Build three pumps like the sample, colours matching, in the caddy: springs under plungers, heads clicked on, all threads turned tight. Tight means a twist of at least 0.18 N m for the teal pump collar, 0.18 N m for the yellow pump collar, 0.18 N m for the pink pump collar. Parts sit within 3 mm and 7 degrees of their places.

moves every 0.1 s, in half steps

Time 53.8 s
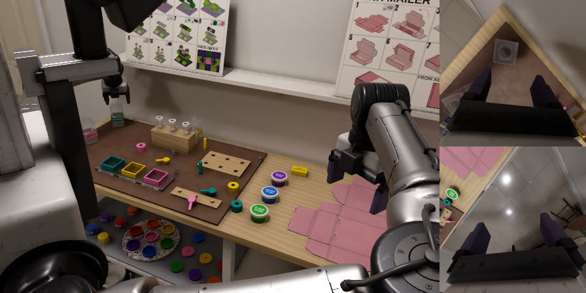C531 R566605380500600500550500413094e550572301 L395648589493591541599500516074e369597494

hold
hold
hold
hold
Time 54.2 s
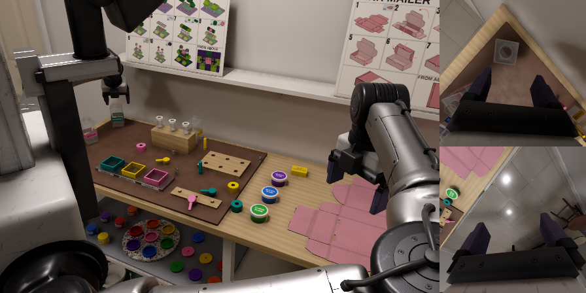C531 R566605380500600500550500413094e550572301 L395648589493591541599500516074e369597494

L482498526508500502500
L466498550517498502500
L465498553518498504500
L475498541514498504500
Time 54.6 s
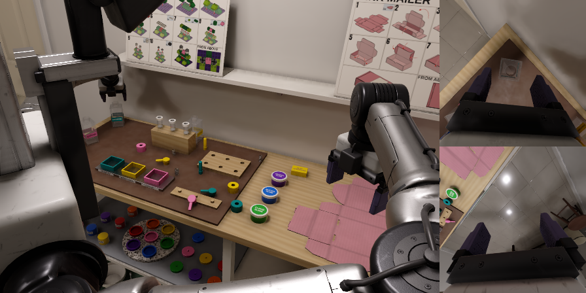C531 R566605380500600500550500413094e550572301 L389648598491586549599500517074e373598496

L487498523508498502500
hold
hold
hold
L500524500
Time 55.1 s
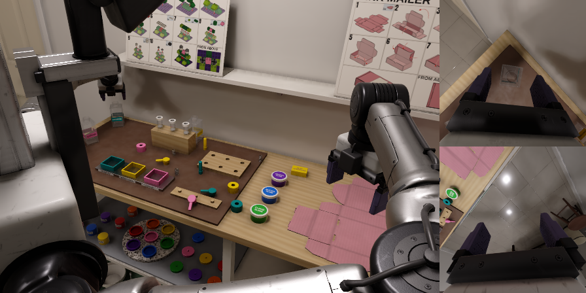C531 R566605380500600500550500413094e550572301 L388647600490585551598500518074e376598497

L500548500
L500562500
L502560499499500498496
L500552500
